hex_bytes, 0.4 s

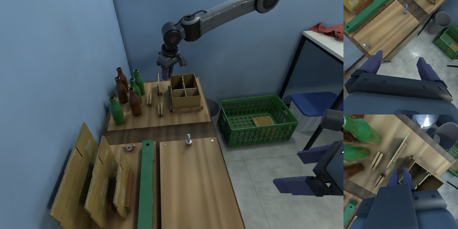R -56 485 782, -17 98 14, 65 0 76, 16. L 233 379 216, -39 83 40, 77 5 64, 94. Base. Camera 593, -5 68 73, 100 7 0

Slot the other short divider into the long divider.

96685886A70282DB72D3D800800800800800800000800800800
